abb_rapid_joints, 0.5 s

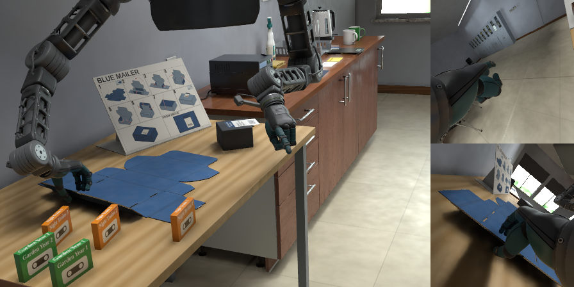R joints 27 46 -50 59 88 -107 -149, 323 -406 40, -25 12 -96, -84 47 28, 36, tips 15 20 124, 21 70 125, 4 72 125, -13 72 122. L joints -15 13 -24 119 -31 -61 48, 449 168 144, 25 6 -97, -94 -23 -26, 0, tips 26 -84 87, 27 -143 97, 5 -40 64, -10 -37 58. Torso joints 518. Base. Camera 1818 11 644, -95 -1 -31, 2 100 -7
T_ROB_R: MoveAbsJ [26.7,46.2,-49.8,58.9,88.0,-106.7,-148.5], vmax, fine, tool0;
T_ROB_R: g_MoveTo 36.0;
T_ROB_R: Set_thumb [15.4,20.2,124.2];
T_ROB_R: Set_index [20.5,70.3,125.3];
T_ROB_R: Set_middle [4.3,72.1,125.2];
T_ROB_R: Set_ring [-12.6,71.9,121.5];
T_ROB_L: MoveAbsJ [-14.9,13.0,-24.4,118.7,-30.9,-61.2,48.1], vmax, fine, tool0;
T_ROB_L: g_MoveTo 0.0;
T_ROB_L: Set_thumb [26.0,-83.8,87.2];
T_ROB_L: Set_index [27.0,-143.4,96.8];
T_ROB_L: Set_middle [5.1,-39.9,63.6];
T_ROB_L: Set_ring [-10.2,-37.2,58.4];
Set_torso [517.9];
Set_base [0.0,0.0,0.0];

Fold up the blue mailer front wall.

T_ROB_R: MoveAbsJ [25.2,46.0,-49.9,59.7,87.9,-105.2,-148.1], vmax, fine, tool0;
T_ROB_R: g_MoveTo 28.7;
T_ROB_R: Set_thumb [15.4,18.7,124.2];
T_ROB_R: Set_index [20.5,60.7,125.4];
T_ROB_R: Set_middle [4.3,62.5,125.2];
T_ROB_R: Set_ring [-12.6,62.3,121.5];
T_ROB_L: MoveAbsJ [-14.6,12.5,-24.3,118.4,-31.5,-61.9,48.6], vmax, fine, tool0;
T_ROB_L: Set_thumb [26.1,-84.0,87.5];
T_ROB_L: Set_middle [5.1,-39.5,64.0];
T_ROB_L: Set_ring [-10.3,-36.7,58.8];
Set_base [0.0,0.1,0.0];
